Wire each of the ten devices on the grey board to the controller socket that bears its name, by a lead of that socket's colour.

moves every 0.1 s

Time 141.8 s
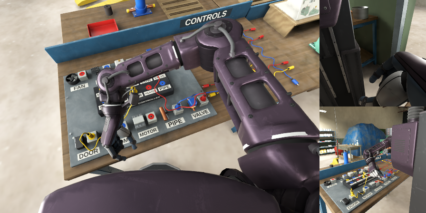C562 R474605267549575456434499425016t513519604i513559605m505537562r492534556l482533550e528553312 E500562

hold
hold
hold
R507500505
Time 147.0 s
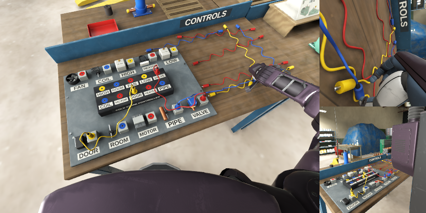C562 R616643361558580512479500598016t513519604i513559605m505537562r492534556l482533550e597572275 E500562

R502516499
R501508499
R499503500
hold
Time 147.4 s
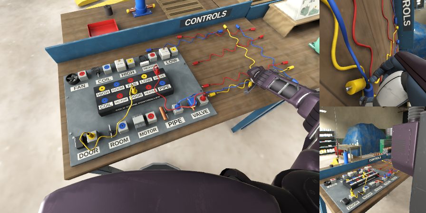C562 R617646361558580513479500598016t513519604i513559605m505537562r492534556l482533550e595575277 E500562

Rt500505500i500496500
hold
Ri500496500
Rt500504500i500496500
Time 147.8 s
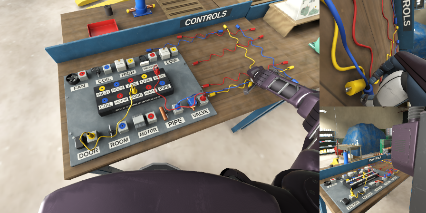C562 R617646361558580513479500598010t513524604i513556605m505537562r492534556l482533550e595575277 E500562

Rt500504500i500496500
Rt500504500i500496500
Rt500504500i500495500
Rt500499500i501495500
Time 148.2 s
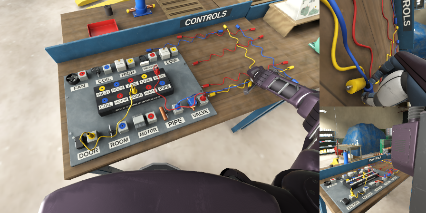C562 R617646361558580513479500598005t513526605i513553606m505537562r492534556l482533550e595575277 E500562

Rt500504499i500496499
Rt501510497i502491497m500500498r500500498l500500499
Rt501515495i502487495m500500497l501500498
Rt501514496r500500497
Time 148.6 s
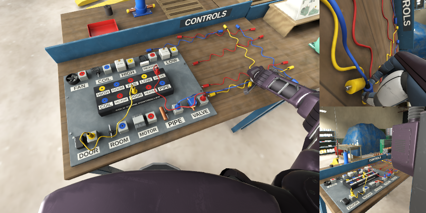C562 R617646361558580513479500598004t512527604i513551605m505537560r492534554l482533549e595575277 E500562

R499497499m500500497l501500498
R499490499r500500498l500500498
R498482499m500500497r500500498l500500498
R493475498
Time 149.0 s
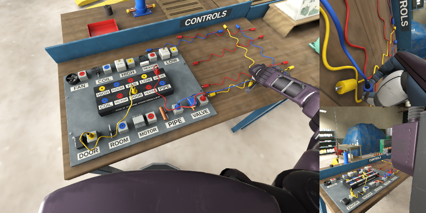C562 R616642361558580513479500598004t512528604i513551605m505537557r492534552l483533546e597573276 E500562

R489472498m500500497r500500498l500500498
R487475498
R489482499m500500498r500500498l500501498
R493490499e503492499
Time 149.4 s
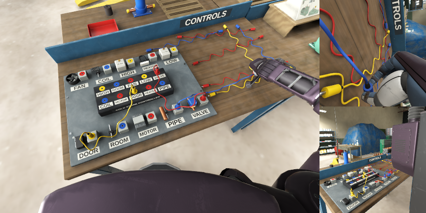C562 R612633361558580513479500598004t512528604i513551605m505537555r492534550l482533544e600568273 E500562

Rm500501498r500501498
hold
hold
R496490499
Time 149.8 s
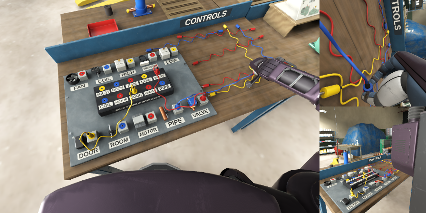C562 R612632361558580513479500598004t512528604i513551605m505538553r492535548l482534544e600566273 E500562

R493480499499500501500r499501499l500501499
R488467498498499503500
R481460498497498507500
R469456497495497511500
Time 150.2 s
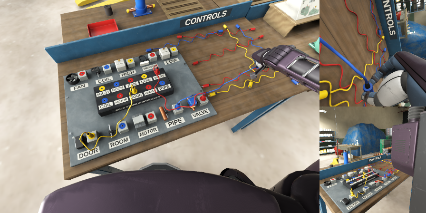C562 R606619360552584511478501597004t512528604i513551605m505538553r491536547l482535543e603561271 E500562

R457459496492497515500
R446469495490496518500
R438480495489495520500
R435490495489494522500e492495514
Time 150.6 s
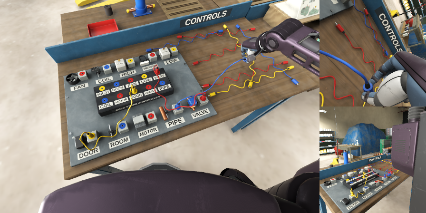C562 R583608359528596501470507595004t512528604i513551605m505538553r491536547l482535543e602556274 E500562

R433496495488494524500
R433499495487494525500
R431500494486494526500
R432500495487494526500
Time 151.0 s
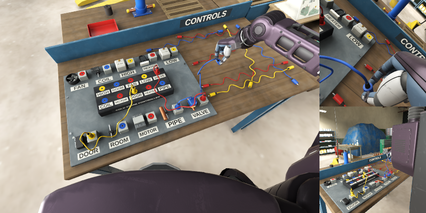C562 R554607356494599484459512590004t512528604i513551605m505538553r491536547l482535543e597557282 E500562

R433500495488494526500
R433502494488494525500e478515520
R433503494488495523500
R436508495489495521500
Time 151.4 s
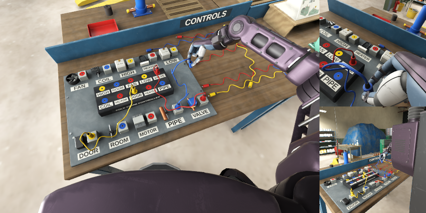C562 R526608354463587467448510585004t512528604i513551605m505538553r491536547l482535543e588563290 E500562

R440515494491496519500
R448524495493497516500
R457532496494497513500
R469534497496498509500
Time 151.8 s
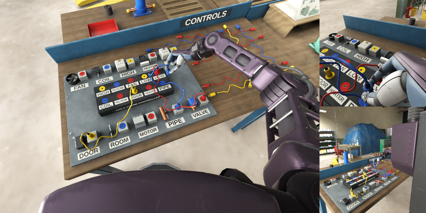C562 R505619352448573456441507581004t512528604i513551605m505538553r491536547l482535543e575575295 E500562

R480532497497499505500
R489524498499500502500
R494515498e493506501
R497507499e498501501
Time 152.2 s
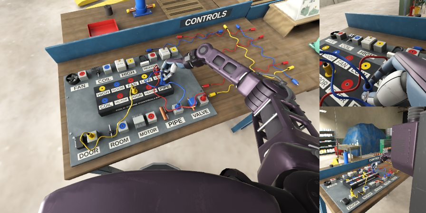C562 R501627352446571455441506580004t512528604i513551605m505538553r491536547l482535543e569582296 E500562

hold
hold
hold
R499500498
R499501498501500499500
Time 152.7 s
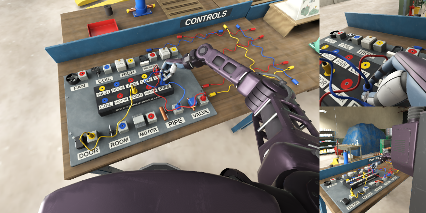C562 R501628352446571455441506580004t512528604i513551605m505538553r491536547l482535543e569582296 E500562

R500502499
R500502499
R499503499
R499503499
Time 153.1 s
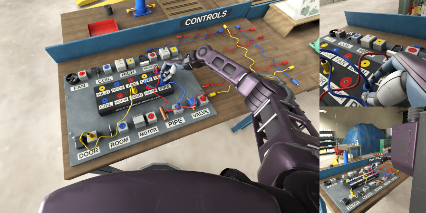C562 R501629352446572455441506581004t512528604i513551605m505538553r491536547l482535543e569582296 E500562

R499503499
R499502499501500501500
R499502499
hold
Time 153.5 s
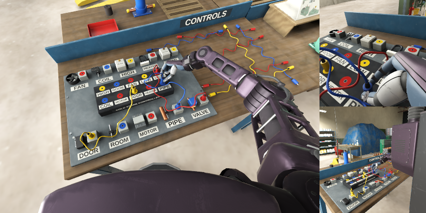C562 R501630352446571456441505581004t513527604i513551605m505538553r491536547l482535543e568583296 E500562

hold
Rt501516495i502486495
R499501499500500499500t502523491i504479491
R499503499i504478490
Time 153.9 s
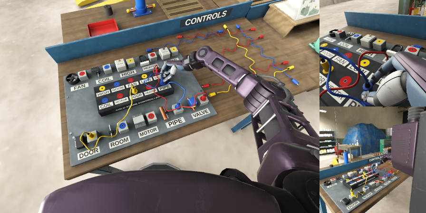C562 R501630352446572456441505581003t513528604i513551605m505538553r491536547l482535543e568583296 E500562

R499504499501500500500
R499505499501500501500
R500506499501500501500
hold
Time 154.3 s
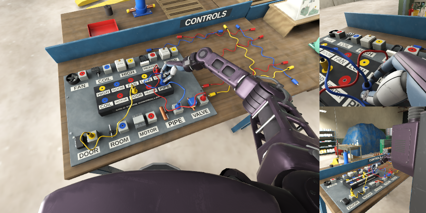C562 R501631352445571457441503581003t514528604i514551605m505538553r491536547l482535543e568584295 E500562

hold
hold
R499501499t500512496i501488496
R500498499500500500500t499500500i500499500
R500498499t500498500i500502500
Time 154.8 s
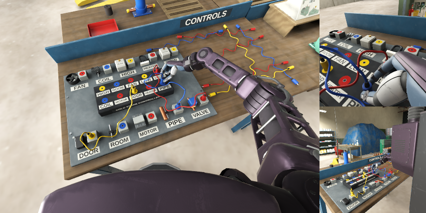C562 R502630352445571457441503581005t514527605i514552606m505538553r491536547l482535543e568584295 E500562

R500497499t500496500i500504500
R501493501502500501500t500496500i500504500
R503488504503500502500
R503490503m500499503r500500501l500500502
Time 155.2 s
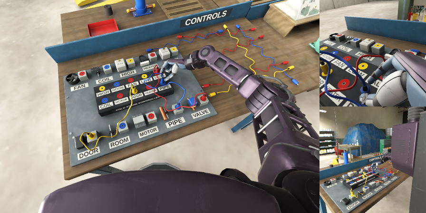C562 R503627353443571459441500581011t514523605i514556606m505538553r491536547l482535543e569583295 E500562

Rt499499500i499501500m500500505r500498505l500499503
Rm500500505l500498505
Rm500500505r500499503
Rm500499504r500500502l500500502
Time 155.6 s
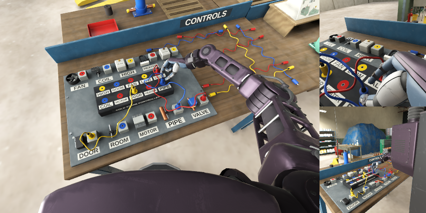C562 R503627353443571459441500581012t513523605i513557606m505537559r491534552l482533548e570583295 E500562

Ri499500500m500499503r500500502l501500501
R497500498m500499502l501500501
R494500495r500500502
R493500494t499505500i500493500m500500501r500500502l500500502
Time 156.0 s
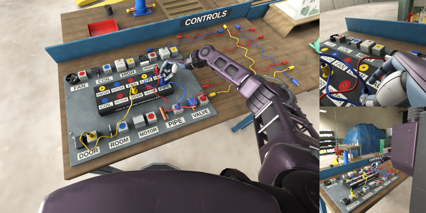C562 R502627352443571459441500581011t513523605i513557606m506536562r491534554l482533549e570583294 E500562

Rt500505500
Rt500505500i501493500
Rt500505500i501493500
R499499499t500505500i501493500
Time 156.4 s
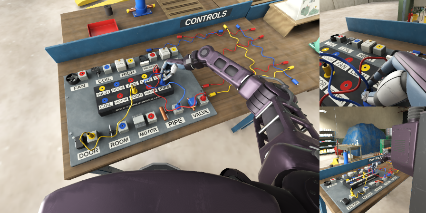C562 R501627352443571459441500581002t513528605i513549606m506536562r491534555l482533550e570583294 E500562

Rt500503500
Rt500504498i501494497l500500499
Rt500504498i501494497m500500498r500500498l501500498
R499501499t500508498i501494498m500500497
